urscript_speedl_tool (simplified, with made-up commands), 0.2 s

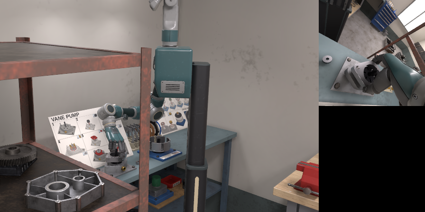R -192 625 1599, -7 99 -7, 59 -2 -81, 78, tips 14 1 125, 23 94 126, 6 94 125, -10 43 56, -22 42 51. Base. Camera 706, 1 23 97, 100 -3 0

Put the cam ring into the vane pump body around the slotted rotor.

speedl(in_tool([0.003, -0.001, 0.050, 0.00, 0.00, 0.00]), a=5)
rq_move(89)
set_thumb([0.000, 0.000, 0.000])
set_index([0.000, 0.000, 0.000])
set_middle([0.000, 0.000, 0.000])
set_ring([0.000, 0.000, 0.000])
set_little([0.000, 0.000, 0.000])
set_base([0.000, 0.000, 0.00])
